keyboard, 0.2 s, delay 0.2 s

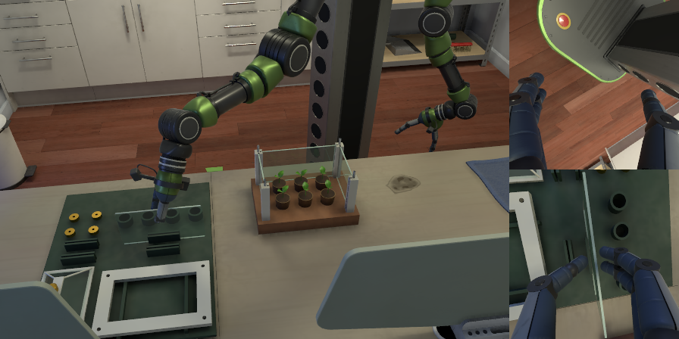R -254 781 808, -35 93 11, -6 -14 99, 15, tips 0 -17 145, 12 16 147, -12 16 147. L 602 1078 1493, -31 94 14, -86 -34 38, 126, tips 0 75 145, 12 -74 147, -12 -74 147. Base. Camera 1640, -2 63 78, 100 3 0

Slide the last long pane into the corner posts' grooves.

R> x10 thumb 0 2 0 index 0 -3 0 middle 0 -3 0
